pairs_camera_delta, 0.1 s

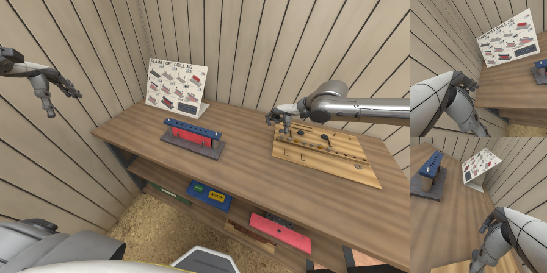R 321 -36 631, 1 73 69, -53 -58 62, 26, tips 15 22 122, 17 80 124, 7 47 80, -11 43 71. L -459 -111 450, 0 72 70, 12 69 -71, 104, tips 9 10 133, 25 -112 135, 6 -113 135, -11 -113 131. Base. Camera 517, 0 -72 -69

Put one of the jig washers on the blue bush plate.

R: position x=+57 y=+9 z=+2 rotation rx=-0.1 ry=-6.5 rz=-6.3 grip=+1 thumb thumb_x=+0 thumb_y=+0 thumb_z=+0 index index_x=+0 index_y=+1 index_z=+0 middle middle_x=+0 middle_y=+0 middle_z=+0 ring ring_x=+0 ring_y=+0 ring_z=+0 | L: position x=+0 y=+0 z=+0 rotation rx=+0.0 ry=-0.1 rz=+0.0 | base forward=+0 left=+0 turn_left=+0.0
